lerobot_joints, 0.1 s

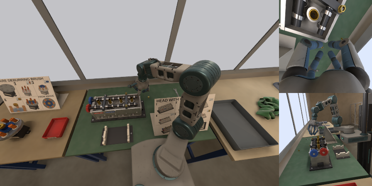R joints 40 -76 7 111 9 48 49, 531 96 189, 25 6 -97, 91 -35 22, 30, tips 0 -24 157, 24 0 158, 0 24 158, -24 0 158. Torso joints 574. Base. Head -6 49. Camera 18 155 743, 66 -7 -75, -10 -99 0
{"j1.pos": 39.9, "j2.pos": -75.9, "j3.pos": 6.6, "j4.pos": 111.0, "j5.pos": 8.8, "j6.pos": 48.5, "j7.pos": 48.8, "grip.pos": 18, "thumb_x.pos": 0.0, "thumb_y.pos": -24.2, "thumb_z.pos": 157.3, "index_x.pos": 24.3, "index_y.pos": 0.0, "index_z.pos": 157.6, "middle_x.pos": 0.0, "middle_y.pos": 24.3, "middle_z.pos": 157.5, "ring_x.pos": -24.4, "ring_y.pos": 0.0, "ring_z.pos": 157.8, "t1.pos": 574.0, "forward.pos": 0.0, "left.pos": 0.0, "turn_left.pos": 0.0, "pan.pos": -5.8, "tilt.pos": 48.7}

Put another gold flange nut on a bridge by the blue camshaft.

{"j1.pos": 42.2, "j2.pos": -72.1, "j3.pos": 11.8, "j4.pos": 110.3, "j5.pos": 8.1, "j6.pos": 43.8, "j7.pos": 22.9, "grip.pos": 18, "thumb_x.pos": 0.0, "thumb_y.pos": -24.1, "thumb_z.pos": 157.3, "index_x.pos": 24.4, "index_y.pos": 0.0, "index_z.pos": 157.6, "middle_x.pos": 0.0, "middle_y.pos": 24.4, "middle_z.pos": 157.5, "ring_x.pos": -25.0, "ring_y.pos": 0.0, "ring_z.pos": 157.7, "t1.pos": 574.0, "forward.pos": 0.0, "left.pos": 0.0, "turn_left.pos": 0.0, "pan.pos": -6.0, "tilt.pos": 48.7}
